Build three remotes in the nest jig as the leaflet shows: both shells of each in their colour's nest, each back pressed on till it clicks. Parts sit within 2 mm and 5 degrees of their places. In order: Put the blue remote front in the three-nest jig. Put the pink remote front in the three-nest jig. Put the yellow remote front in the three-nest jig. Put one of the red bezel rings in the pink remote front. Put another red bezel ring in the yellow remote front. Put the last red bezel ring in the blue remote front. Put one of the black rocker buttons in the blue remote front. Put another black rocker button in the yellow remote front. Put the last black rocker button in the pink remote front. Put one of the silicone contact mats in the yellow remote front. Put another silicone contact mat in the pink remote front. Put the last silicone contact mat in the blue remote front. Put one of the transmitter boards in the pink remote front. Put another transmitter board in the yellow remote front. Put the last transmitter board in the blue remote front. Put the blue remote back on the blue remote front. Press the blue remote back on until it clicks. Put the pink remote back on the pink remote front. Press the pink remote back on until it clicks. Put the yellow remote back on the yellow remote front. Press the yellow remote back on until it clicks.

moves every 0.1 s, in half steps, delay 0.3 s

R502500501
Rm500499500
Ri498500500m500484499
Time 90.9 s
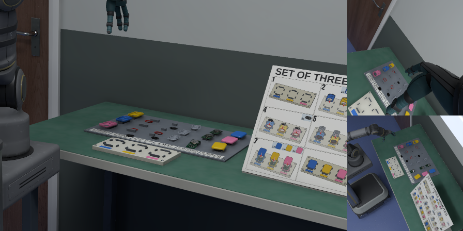C514 R461545643500600500526500596081t513490603i518589604m503590605e408517559

Ri496500500m500463488
Ri496500500m501453468
Ri497500500m502465463
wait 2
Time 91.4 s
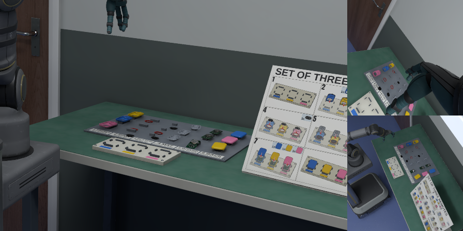C514 R461545643500600500526500596073t513490603i515589604m503562599e408517559

Rm500499494
Rm500500496
R501504506500502500500t500506501i500495501m500500497
R501512510500508500500t500509500i500490498
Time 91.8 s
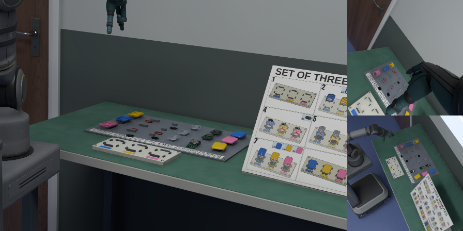C514 R461545643500600500526500596061t513489603i513589604m505537567e408517559

R503532528500522500500t500512495i500487493
R503558550500542500500t500513488i500487486
R504586573500560500500t500511491i499494494
R504606587500574500500t500509498i500493499m500500498
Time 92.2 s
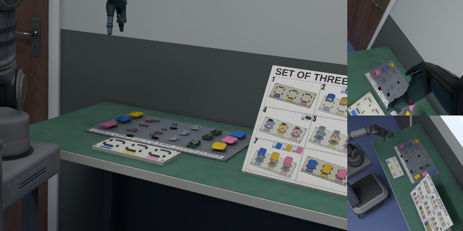C514 R461546644500600501529499596049t513497604i513580604m505537563e408517560

R506618595500580500500t500500497i500499497m500500499
R506624598500584500500t500501497i500500499
R507626601501584498500t500508498i501492499m500500499
R506626603501586498500t500498499i500501498m500500501
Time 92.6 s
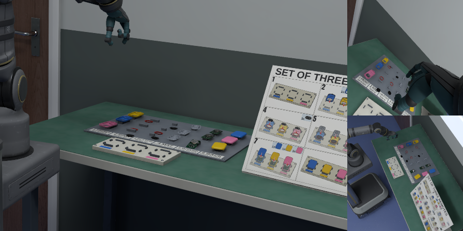C514 R461557653500600500553500585031t513509595i513570596m505537562e403514567

R506624603501586498500t500500499i500500499
R506624603502586497500t500507497i501494496m500500499
R506624603502586497500t500498498i500502499m500500501
R504624602502586497500e511584678
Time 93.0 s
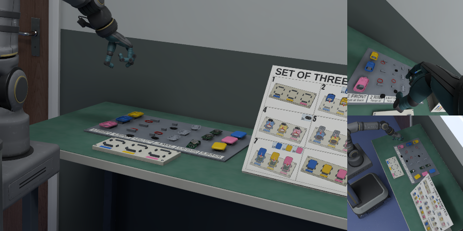C514 R462579670499600499588501547027t513512593i513566593m505536562e403511587

R504626602502586497500m500500501
R503626600501584496500
R502620590499576497500
R502608573501562498500
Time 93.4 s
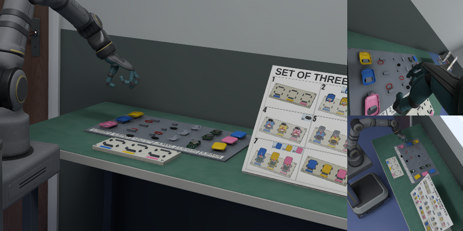C514 R463598687499600499600501501029t513511591i513568591m505536563e407519614

R501582549501544498500
R500554529
R498530513
hold
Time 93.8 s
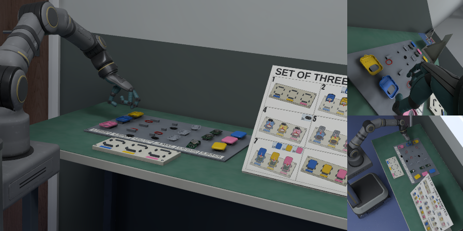C514 R464615700500600499593500464031t513509591i513569591m505536563e409541639

hold
hold
R503500499
R504508501502502501500
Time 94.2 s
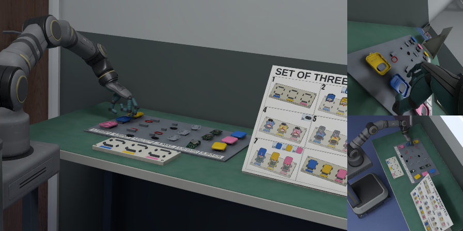C514 R464622703500600499589500454031t513509591i513569591m505536563e411551644

R507516500503502502500
R506520502
R504518501
hold
hold
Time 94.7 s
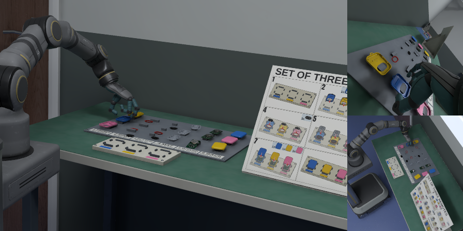C514 R464623703500600500589500454031t513509591i513569591m505536563e411551644

hold
hold
Rt500503500i500497500
R501500498t500505500i500495500
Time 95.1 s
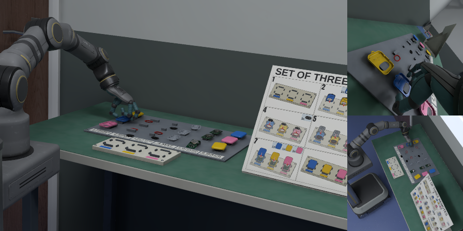C514 R464625704499600501589501454031t513509591i513569591m505536563e412552644

R501502498i500495500
Rt501505500i501495500
R500500500i501495500
Ri501495500
Rt500500499i500498499m500500499
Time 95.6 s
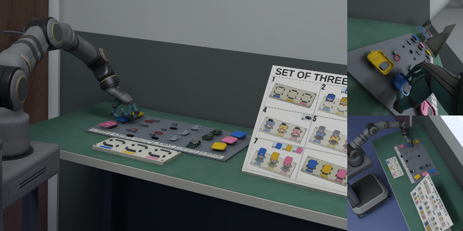C514 R464626703499600501589501454024t513513591i513564592m505536563e412552644

Rt499502499i500497499m500500497
hold
Rt500504499i500496499m500500497
Rm500500497
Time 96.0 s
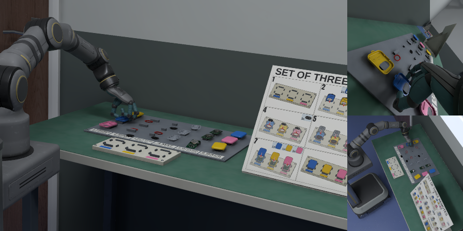C514 R464626703499600501589501454023t514514591i514562592m505537562e412552644

Rt501504499i501495499
Rm500500497
hold
hold
R501492498m500501498
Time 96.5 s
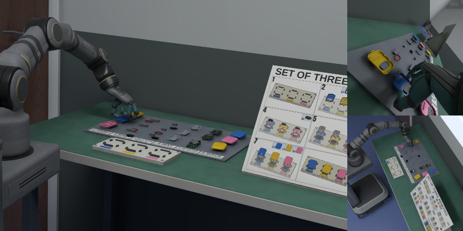C514 R464626703499600501589501454021t513515590i514562591m505537558e412552644

R501484498
R501474498
R499468497
R501466484
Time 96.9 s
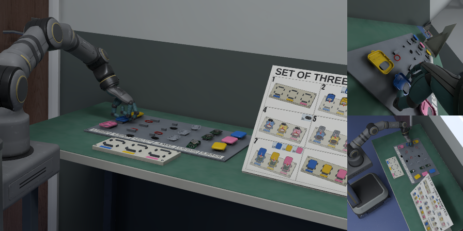C514 R464625703499600501589501454021t514516591i514562592m505537555e412552644

R501470462
R499478422
R496488387
R495494357498500499500
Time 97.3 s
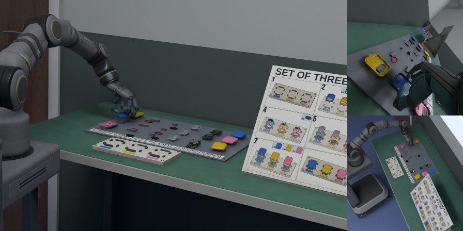C514 R464622703499600501589501454021t514516591i514562592m505538554e411550643

R495498342
R493500334
R494502332
R494506332
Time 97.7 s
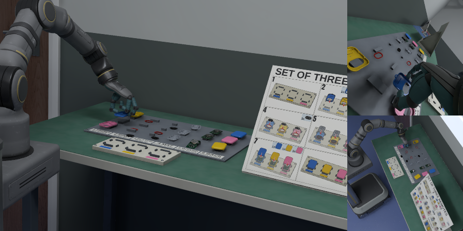C514 R464618688500600502589501454021t514516591i514562592m505538554e408536635

R494512337497502501500
R495518360
R495522388
R497520428
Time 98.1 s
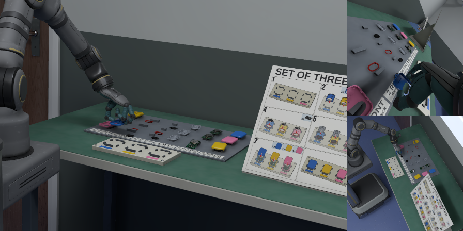C514 R464619662500600501589500454021t514516591i514562592m505538554e404522620

R498516460497500501500
hold
hold
hold
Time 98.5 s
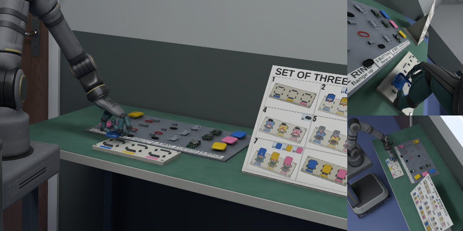C514 R463622642500600501589500454021t514516591i514562592m505538554e404517611

hold
R502510501
R502518501502498501500
R502520501t499503499e508506513
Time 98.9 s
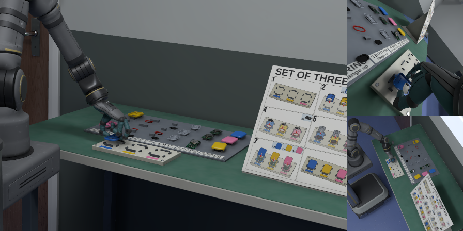C514 R463623640500600500589500454021t514516591i514562592m505538554e404517611

R502518501
hold
hold
hold
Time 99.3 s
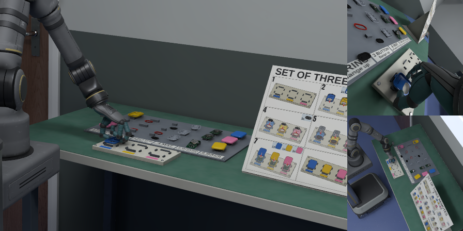C514 R463625640500600501589500454021t514516591i514562592m505538554e404518612

hold
Rt500501500i500497499
Rt501500500i500499500
Rt500499500i500501500
Rt499498500i500502500
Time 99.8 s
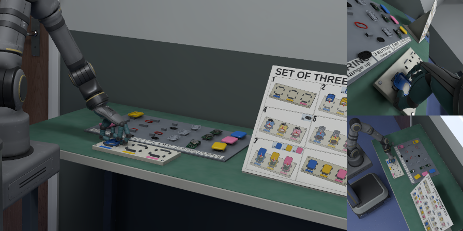C514 R463626640500600501589501454021t513516591i514562592m505538554e405518613

Rt499497500i500502500
Rt498497500i500503500
Rt499495500i499507500m500499503
Rt499497500i499508500m500500505
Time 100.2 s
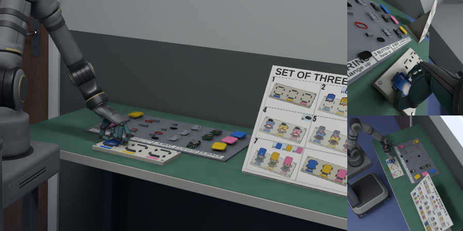C514 R463626640500600501589501454023t514514591i514563592m505538554e405518613

Rt501498500m500500505
Ri499504500m500500505
R502496501
R502490501
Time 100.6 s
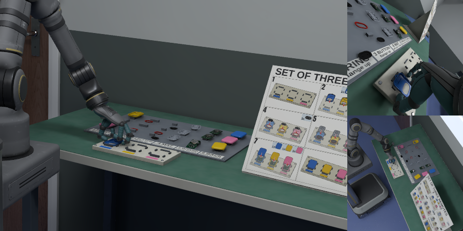C514 R463626640500600501589501454031t512510591i513570591m505537558e405518613

R502484501i500499500m500500501
R500482500i500497500
R500486500
hold
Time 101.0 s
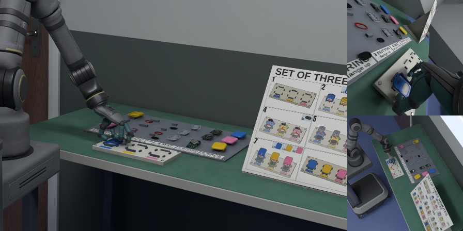C514 R463625640500600501589501454033t513509591i512573591m505537562e405518613

Ri500499500
hold
hold
R501494503
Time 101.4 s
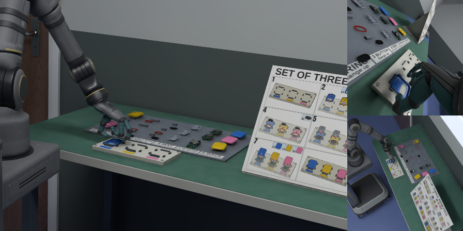C514 R463623640500600501589501454032t513509591i513570591m505537562e405517611

R500486507
R496478524500502500500
R492474548500504500500
R484478581500506500500
R478484608500508500500
R473492626499510502500
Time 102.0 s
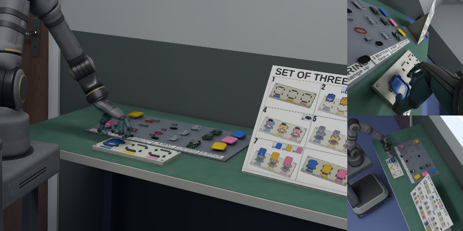C514 R463622641500600501589501454031t513509591i513570591m505537562e405517610

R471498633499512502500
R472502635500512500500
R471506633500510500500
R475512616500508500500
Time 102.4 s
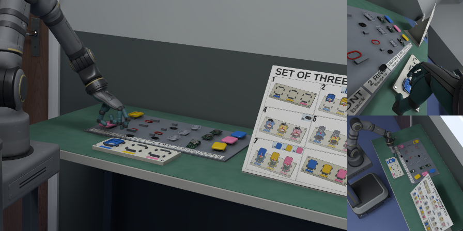C514 R460618656500600500587500451031t513509591i513570591m505537562e404520617

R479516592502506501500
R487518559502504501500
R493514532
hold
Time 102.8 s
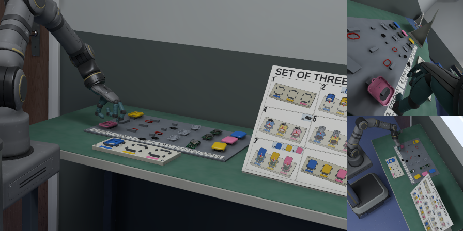C514 R455619677500600499584500445031t513509591i513570591m505537562e403530630

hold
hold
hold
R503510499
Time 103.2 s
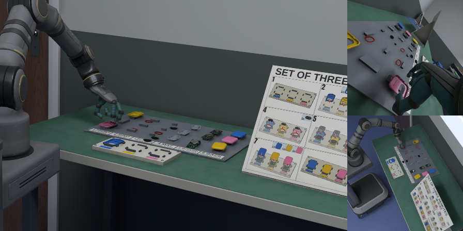C514 R453621684500600500583500444031t513509591i513570591m505537562e403535635

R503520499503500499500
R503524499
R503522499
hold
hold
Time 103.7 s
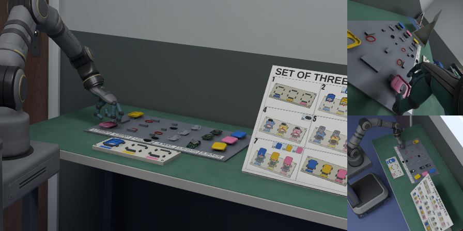C514 R454623684500600500583500444031t513509591i513570591m505537562e404535635

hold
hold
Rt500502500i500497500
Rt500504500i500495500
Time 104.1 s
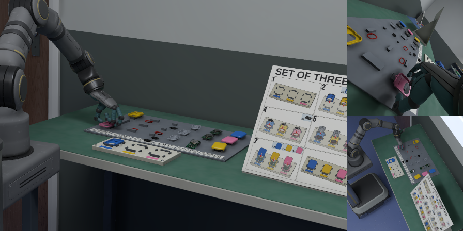C514 R454626685500600501583501444031t513509591i513570591m505537562e404537636

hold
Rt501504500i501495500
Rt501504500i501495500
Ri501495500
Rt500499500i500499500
